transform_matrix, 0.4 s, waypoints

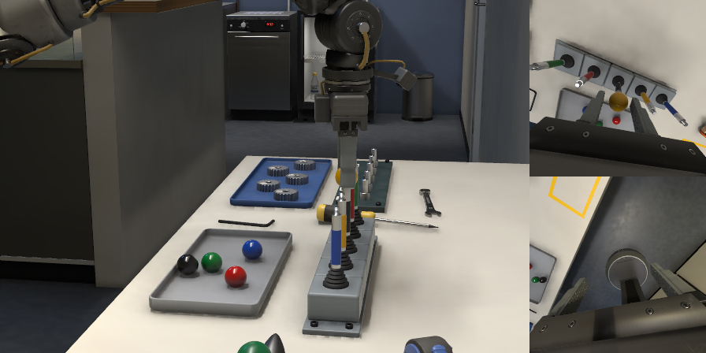R 457 19 272, 0 0 -100, 0 -100 0, 110. L 533 591 159, 0 1 -100, 81 -58 0, 46. Camera 1467 -195 456, -80 55 -24, 57 82 -1
right matrix: 1.000 0.000 0.000 0.457 0.000 -1.000 -0.001 0.019 0.000 0.001 -1.000 0.272; gripper: 0.110
left matrix: 0.581 0.814 -0.002 0.533 0.814 -0.581 0.005 0.591 0.003 -0.004 -1.000 0.159; gripper: 0.046

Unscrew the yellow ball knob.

right matrix: 1.000 0.000 0.000 0.457 0.000 -1.000 0.000 0.019 0.000 0.000 -1.000 0.272
left matrix: 1.000 0.001 0.003 0.534 0.001 -1.000 0.003 0.591 0.003 -0.003 -1.000 0.160; gripper: 0.040
